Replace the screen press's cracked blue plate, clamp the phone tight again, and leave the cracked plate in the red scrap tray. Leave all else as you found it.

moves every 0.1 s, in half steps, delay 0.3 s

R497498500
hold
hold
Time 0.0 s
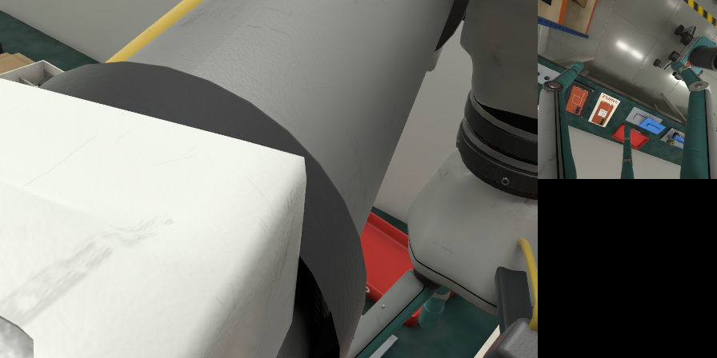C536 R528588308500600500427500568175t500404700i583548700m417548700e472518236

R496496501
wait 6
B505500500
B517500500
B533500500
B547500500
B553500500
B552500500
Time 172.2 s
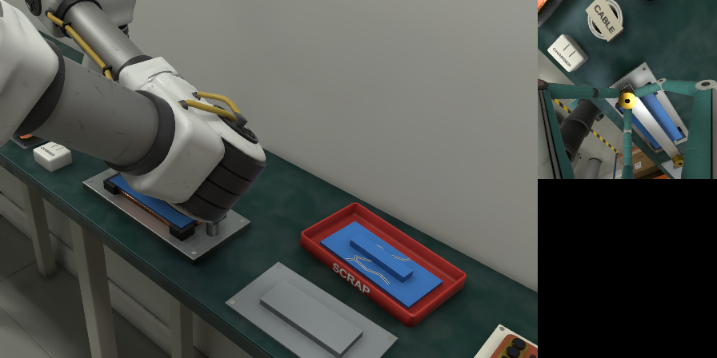C536 R447646464500600500596500474028t500480666i518510666m483511666e488589383

R499498498500358500500t500498500i501501500m499501500
R499498498498358501500t500498501i501501501m499501501
R497498500498358501500
R498498501500356500500m499500501e525446516
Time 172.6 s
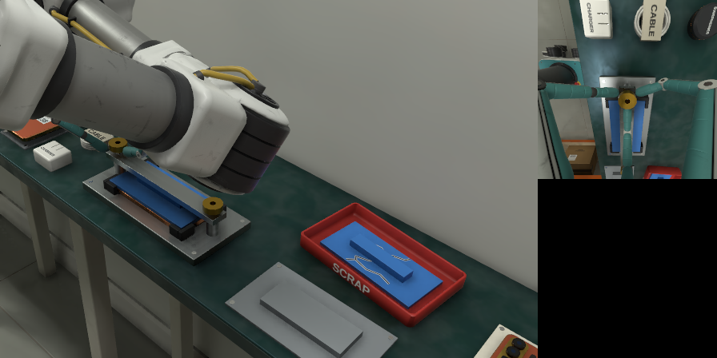C536 R447646464500600501586500552032t500478666i520511667m481511667e495579385

R497498500500356500500
R499498498500356500500
R497498500500358500500
R498498501500358500500
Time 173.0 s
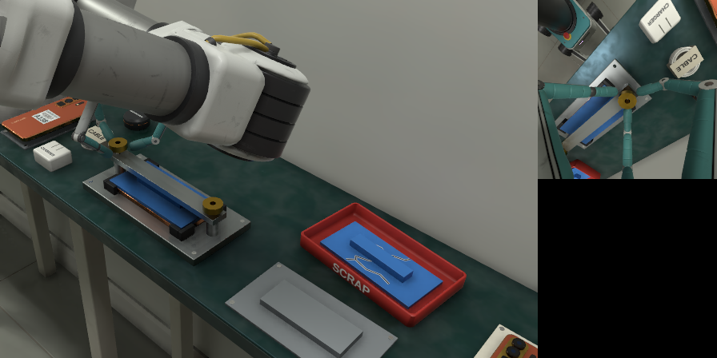C536 R447646464500600500522500598035t500476667i521512667m479512668e499571388

R497496500500358500500e512452516
R497498500500356500500
R497498500500356500500
R497498500500356500500
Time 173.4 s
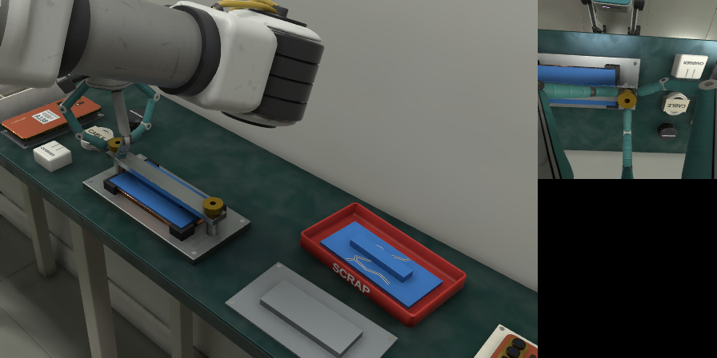C536 R447646464500600500454500589035t500476667i521512667m479512668e501565390

R497498500500358500500
R497498500500358500500
R497496500500356500500e504458515
R497498500500356500500
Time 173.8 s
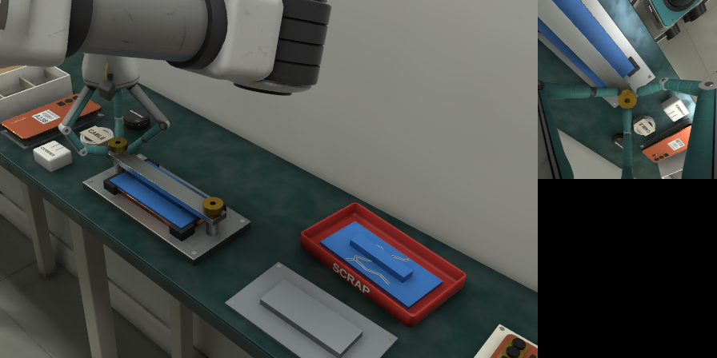C536 R447646464500600500402500518035t500476667i521512667m479512668e502557393

R497496500502356499500
R497498500500358500500
R497498500500358500500
R497498500500358500500e502466509
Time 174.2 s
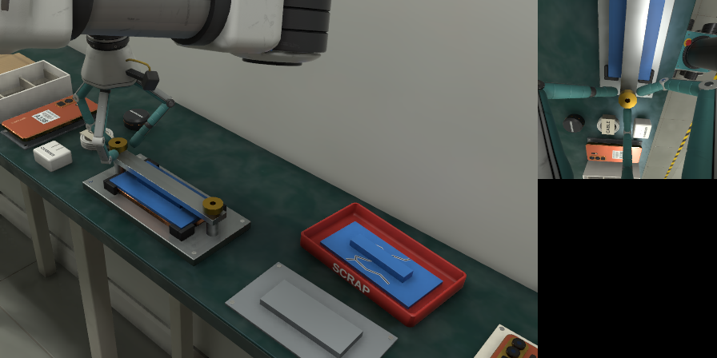C536 R447646464500600500413500450035t500476667i521512667m479512668e503552394

R497498500500356500500
R497498500500356500500
R499498498500364500500
R497498500500402500500
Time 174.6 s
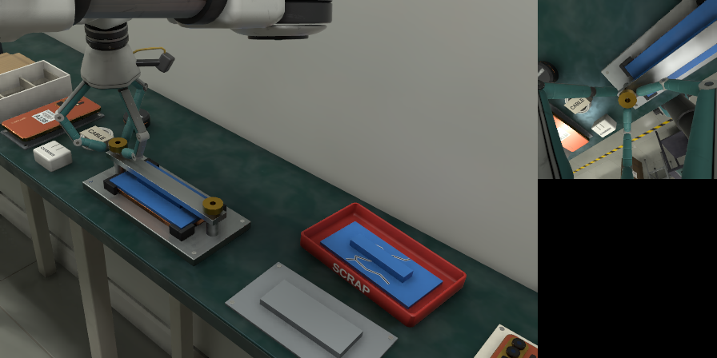C536 R447646464500600500476500403035t500476667i521512667m479512668e503547396

R498498501500444500500
R497498500
hold
hold
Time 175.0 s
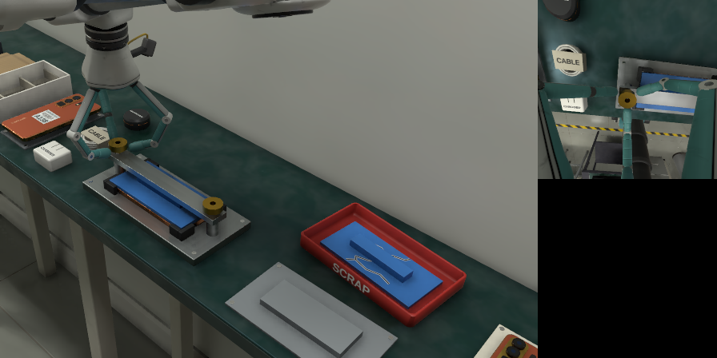C536 R447646464500600500548500412035t500476667i521512667m479512668e503542398

hold
R497498500502502499500t500505500i495498500m504497500
hold
R497498500500504500500t500505500i496498500m505498500
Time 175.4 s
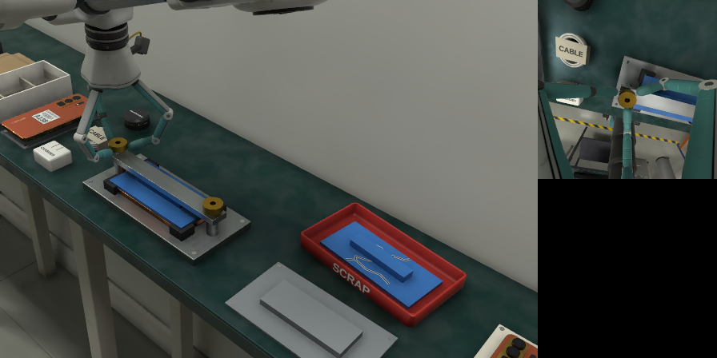C536 R447646464500600500557500418035t500476667i521512667m479512668e503542398

R497498500500512500500t500499500i500500499m505498500
R498498501500550500500t500502498i497498498m503499498e502506496
R498498501500596500500t500505497i493496496m505497496
R498498501500630500500t500507497i492496497m505496496
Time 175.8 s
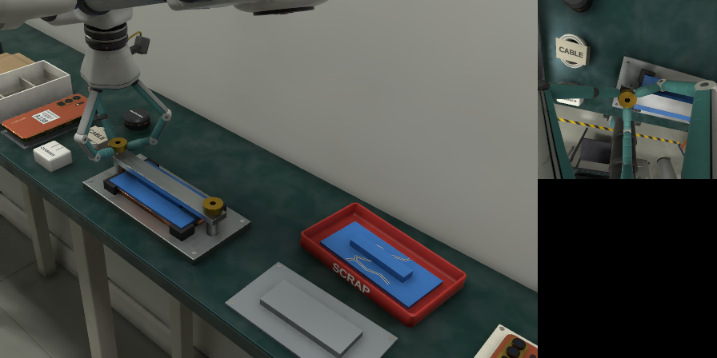C536 R447646464500600500555500417027t500480668i517510668m483510668e503542398

R497498500500646500500t500505498
R497498500500652500500e501528492
R497498500500654500500t500505498i493496497m506494496
R497498500500654500500t500506497i492496496m507494495
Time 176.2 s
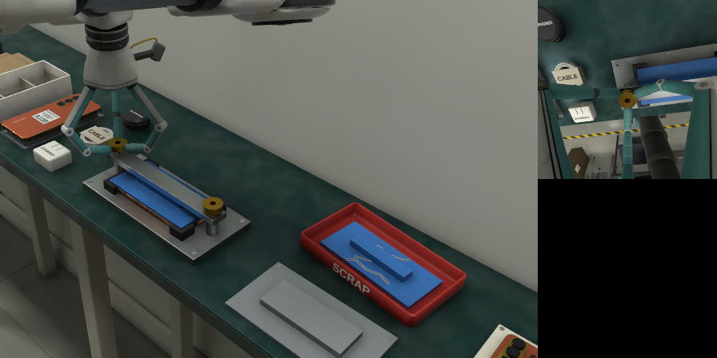C536 R447646464500600500507500400025t500481666i516509667m484510667e503544397

R497498500500654500500t500507497i491495496m508493495
R497498500499656498500
R498498501499656498500
R498498501500656500500e496536488
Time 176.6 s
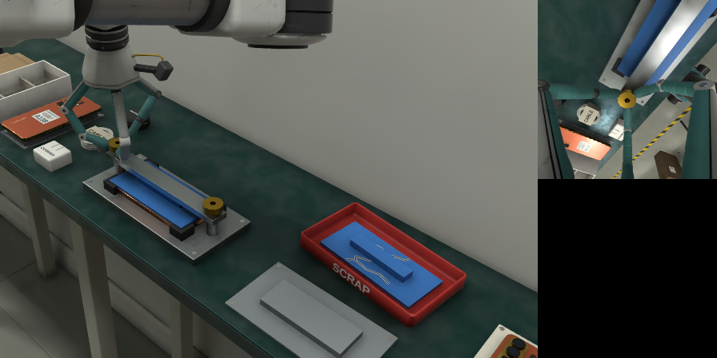C536 R447646464500600500429500430024t500481666i516509667m484510667e503549395

R498498501500654500500
R497498500500654500500
R497498500500654500500
R497498500500654500500
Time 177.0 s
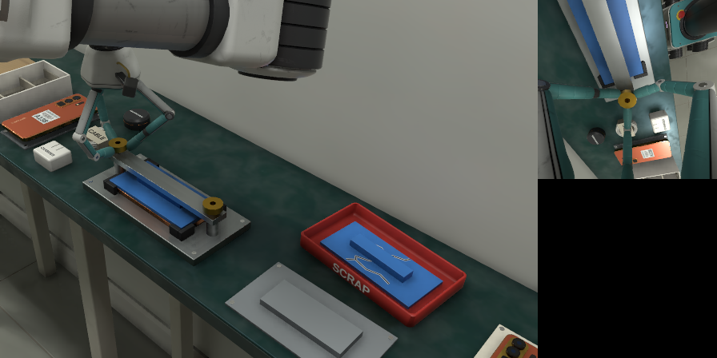C536 R447646464500600500400500509024t500482666i516509667m484509667e503556393

R497498500500654500500e490544485
R497498500500654500500
R497498500500654500500
R499498498500654500500
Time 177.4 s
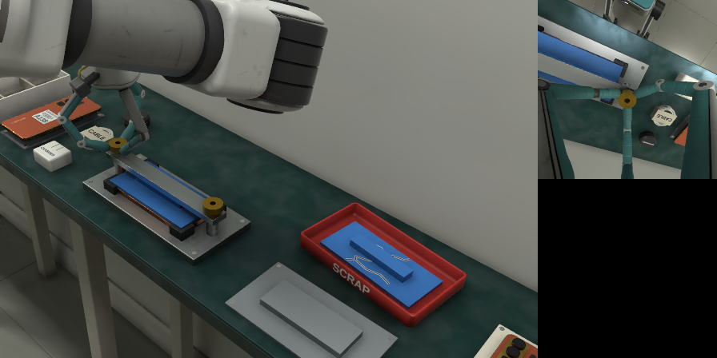C536 R447646464500600500442500582024t500481667i516509667m484509667e501563391

R497498500500654500500e481550482
R497498500500656500500
R497498500500656500500
R497498500499654498500e470552485
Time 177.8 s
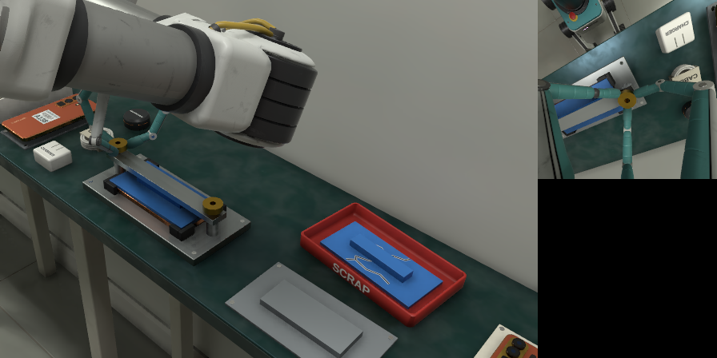C536 R447646464499600500525500597024t500481667i516509667m484509667e499571388

R497498500499654498500i491496495m508493495
R497498500499654498500
R497498500502646499500t500505498i493497497m506494497e460552485
R497498500502606499500t500502499i498499499m502498499
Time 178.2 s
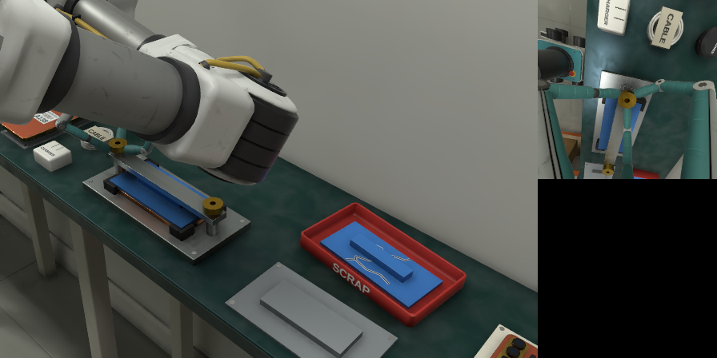C536 R447646464499600500590501543024t500481667i516509667m484509667e495580385

R497498500502550499500t500499500i501500500m500501500
R497498500500474500500t500499500i501500500m499501500
R497498500500410500500t500498500i501501500
R497498500499370498500t500498500i502501500m498501500e540448515
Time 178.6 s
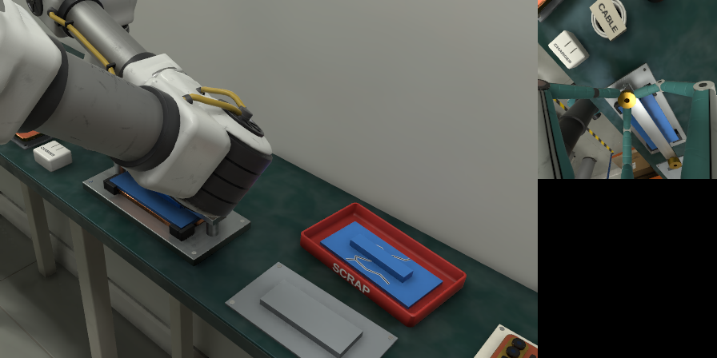C536 R447646464500600500596501472025t500481667i516510667m483509667e489588383

R497500500499352498500t500496500i503501500m498502500
R499498498500348500500t500498500
R499498498500348500500i502501500m498501500e537442514
R499498498500346500500
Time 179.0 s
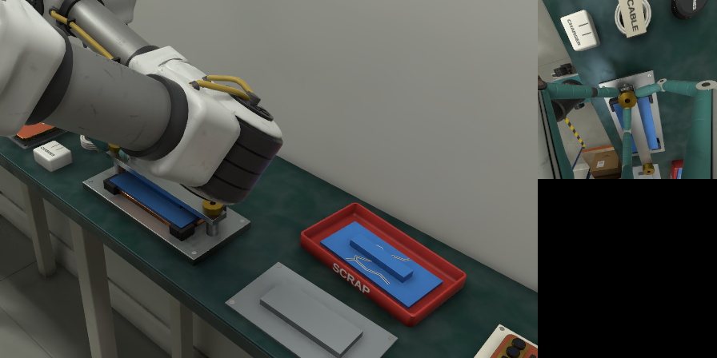C536 R447646464500600500598500517031t500478667i518511667m481511668e491585384

R497498500500346500500
R497498500500346500500t500499501
R497498500498346501500e520446515
R497498500500346500500
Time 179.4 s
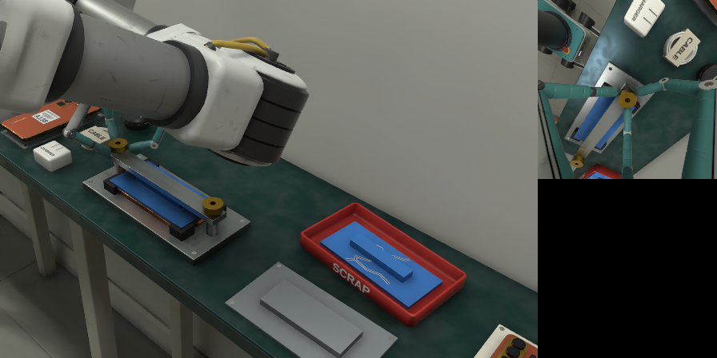C536 R447646464500600500551500586035t500476667i521512667m479512668e497575387

R498498501500346500500
R497498500500346500500
R497498500500346500500
R497498500500346500500e510454515
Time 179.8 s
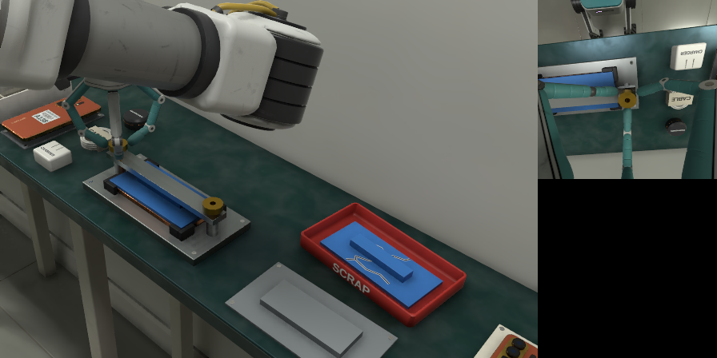C536 R447646464500600500467500594036t500475668i521512667m479512668e500567389

R498498501500346500500
R497498500500346500500
R497498500499346498500
R497498500499346498500e502458516
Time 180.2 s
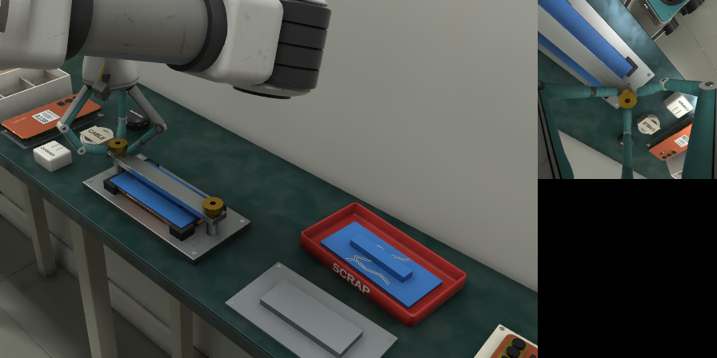C536 R447646464500600500403500526036t500475668i521512667m479512668e502558392

R497498500500346500500
R497498500500346500500
R497498500500346500500
R497498500500346500500e500464510
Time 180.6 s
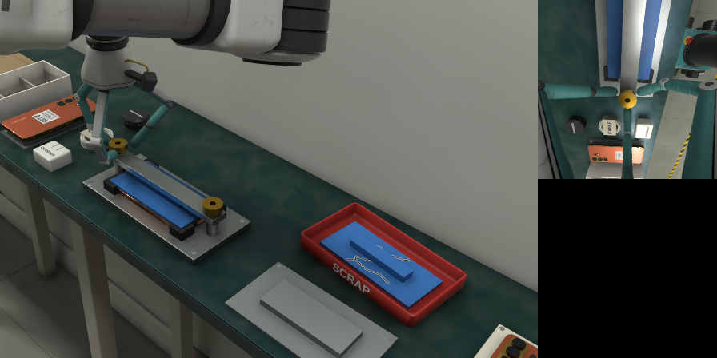C536 R447646464500600500418500443036t500475668i521512667m479512668e503551395

R497498500500346500500
R497498500500346500500
R497498500500352500500
R497498500500394500500
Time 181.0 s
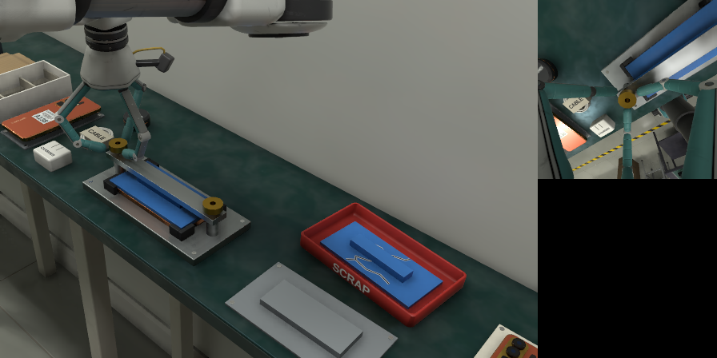C536 R447647464500600500480500402036t500475668i521512667m479512668e503547396

R497498500500440500500
hold
hold
hold
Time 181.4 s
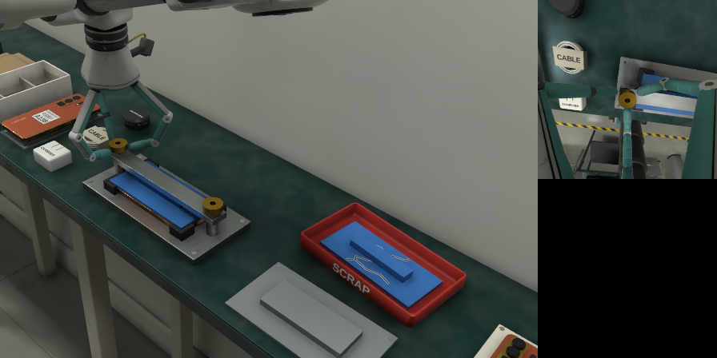C536 R447646464500600500553500415036t500475668i521512667m479512668e502542398

hold
Rt500506500i496498500m505497500
R498498501500502500500
Rt500506500i496498500m504497500e502496499
R497498500500512500500t500501500i499500500m501500500
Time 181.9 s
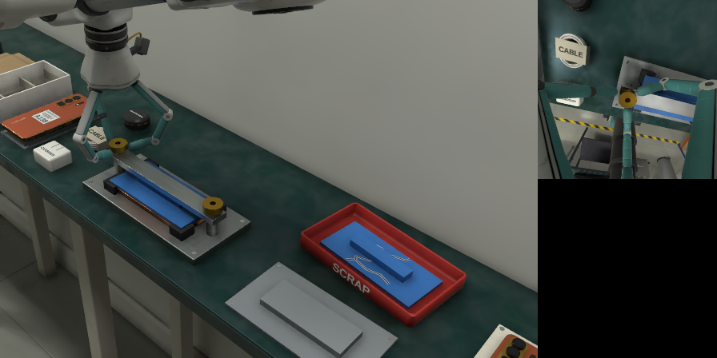C536 R447646464500600500556500417036t500476668i521512667m479512668e502542398

R497498500500550500500t500503498i497498498m504498498
R499498498500596500500t500506496i493496496m508495496
R499500498500632500500t500509495i490494495m510493494e504526489
R499498498500648500500t500507496i492496496m507495495
